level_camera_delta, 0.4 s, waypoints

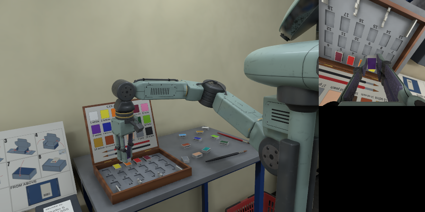R -144 337 773, -6 100 7, -65 1 -76, 24. Base. Camera 422, -1 20 98, 100 6 0

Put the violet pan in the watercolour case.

R459512464502534504490
